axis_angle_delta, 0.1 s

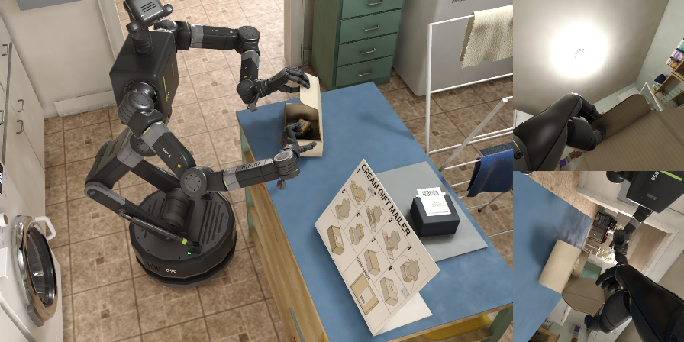R 596 -204 173, 66 69 -31, -72 69 0, 59, tips 15 10 125, 21 84 126, 4 84 125, -12 85 122, -27 84 111. L 586 0 239, 96 1 -27, -27 0 -96, 0, tips 16 -39 123, 21 -53 125, 4 -52 125, -13 -52 123, -28 -59 109. Base. Camera 623 -1512 1412, -10 67 -73, 99 11 -4

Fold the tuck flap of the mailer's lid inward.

right position: 0.1 0.0 0.0; gripper: 5.9; thumb: 0.0 0.0 0.0; index: 0.0 0.0 0.0; middle: 0.0 0.0 0.0; ring: 0.0 0.0 0.0; little: -0.1 0.4 -0.1
left position: 0.0 0.0 -3.2; rotation: 0.02 -1.00 0.00 7.6; thumb: 0.1 -1.2 -0.5; index: -0.1 0.8 -0.3; middle: 0.0 0.6 -0.3; ring: 0.1 0.7 -0.3; little: 0.0 0.0 0.0
base: 0.0 0.0 0.0
